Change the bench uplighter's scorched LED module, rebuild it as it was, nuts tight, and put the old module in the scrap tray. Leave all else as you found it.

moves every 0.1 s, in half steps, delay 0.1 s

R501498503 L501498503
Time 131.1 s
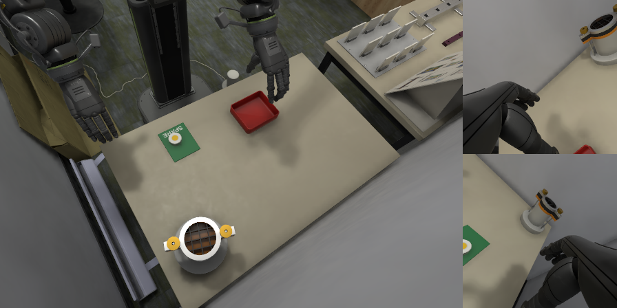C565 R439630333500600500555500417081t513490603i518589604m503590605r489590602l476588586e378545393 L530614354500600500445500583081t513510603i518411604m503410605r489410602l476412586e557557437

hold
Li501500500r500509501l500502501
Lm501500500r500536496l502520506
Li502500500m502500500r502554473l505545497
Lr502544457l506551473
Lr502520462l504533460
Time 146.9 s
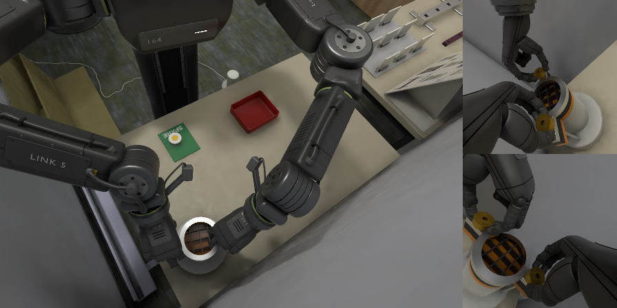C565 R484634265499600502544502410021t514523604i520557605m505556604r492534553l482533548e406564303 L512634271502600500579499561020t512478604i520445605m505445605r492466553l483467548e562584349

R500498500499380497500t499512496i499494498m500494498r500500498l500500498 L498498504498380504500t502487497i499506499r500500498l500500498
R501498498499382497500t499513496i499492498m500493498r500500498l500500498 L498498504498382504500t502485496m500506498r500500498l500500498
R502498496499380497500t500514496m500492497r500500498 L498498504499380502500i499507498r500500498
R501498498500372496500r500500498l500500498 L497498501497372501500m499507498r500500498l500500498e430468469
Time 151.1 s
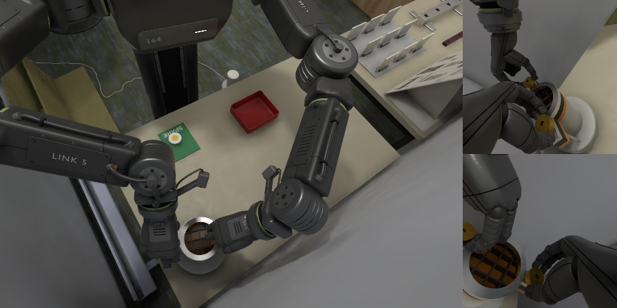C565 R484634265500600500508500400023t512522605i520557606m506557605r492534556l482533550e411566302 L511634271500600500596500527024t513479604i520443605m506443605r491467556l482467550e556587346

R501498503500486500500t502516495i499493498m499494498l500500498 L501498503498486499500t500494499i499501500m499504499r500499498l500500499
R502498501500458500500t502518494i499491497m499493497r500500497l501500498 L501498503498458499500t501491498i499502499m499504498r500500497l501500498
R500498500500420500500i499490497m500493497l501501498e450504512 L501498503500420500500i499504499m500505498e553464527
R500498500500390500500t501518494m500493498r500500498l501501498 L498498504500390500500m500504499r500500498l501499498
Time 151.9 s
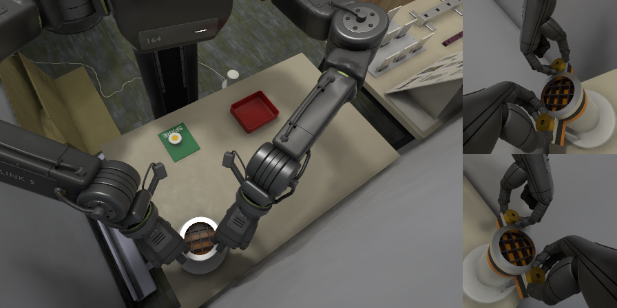C565 R484634265497600501579503439019t512525604i521556605m504555605r492534551l482534545e400567304 L512634271501600501545499589019t511477604i520445604m505446605r492467551l483467546e565574351

R501498498500376496500 L496498503497374501500t505485495i499507498m500508497r500500498e433454473
R501498498500368496500 L497498501498366499500t505485496r500499498l500499498
R502498501502360496500t499517494m500494498r500501498l500501499 L498498499498360499500r500499498
R503498504503360495500e605542470 L496498498497360496500
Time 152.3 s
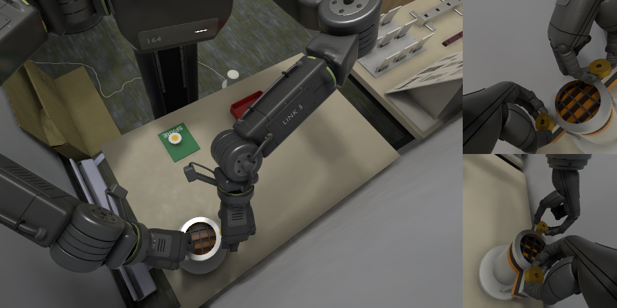C565 R484634264497600499600503505019t515524604i521556605m505554604r491533549l482534544e401577303 L512634271499600501475499597018t511476604i520445605m506446605r492466549l482466544e556565348

R503498504503392495500 L496498500499392497500e419532466
R503498504504436495500 L497498501499436497500
R502498505503472499500 Lt506483495m499506498r500499499l500499499
R502498505
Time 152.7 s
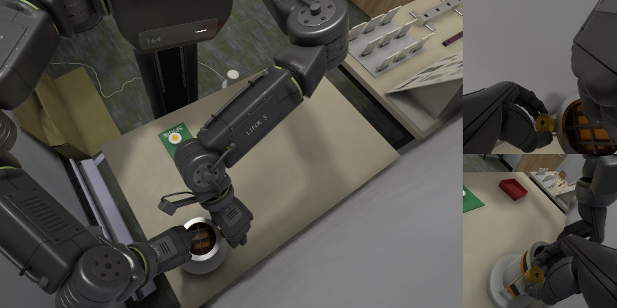C565 R485634264500600500582500557019t514524604i521556605m505555605r492534548l482535543e413582299 L512634271500600500428500570019t510477604i520446604m506446605r492466548l482466543e544568343

hold
Rt498515495i497491497m500495498r500501499l500501500
Rt499508498i498495499m500497499r500501500 Lt504490497i499503499m500504498r500499500
Rt500502500i500499500m500499500r500499500l500499500 Lt501498500i500501500m500501500r499500500
R501498503500502500500t500499500i501501500m500501500r500499500l500499500 L497500501500502500500t500501500i500499500m500499500r500501500e504518497
R501498503500508500500t500499500i501501500m500502500 L499500502502506501500t500501500i500499500m500498500e511518501
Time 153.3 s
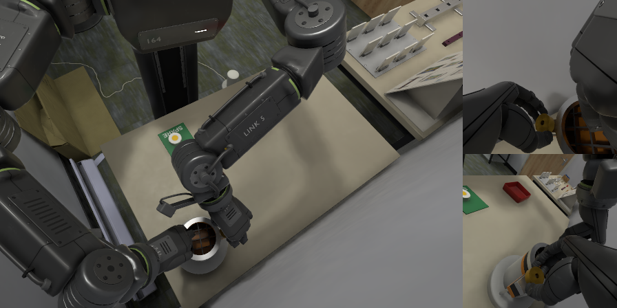C565 R485634264500600500581500559020t514523604i521557605m505555605r492535547l482535543e415583299 L511634271501600499427501568020t510478604i520445604m505446605r492464547l482465543e543568342

R499498502500528500500t500499500i500502500m500503500 L500500504502526501500t501502500i500498500m500498500e529518505
R499498502499568502500t500498500i500503500m500503500 L500500504502566501500t501502500i500497500m500498500
R498498504499606502500t500497500i500504500m500503500 L502498505500606500500t501503500m500497500r500499500e585502531
R498498504497630501500i500502500e417452525 L501498507499632502500i500499500
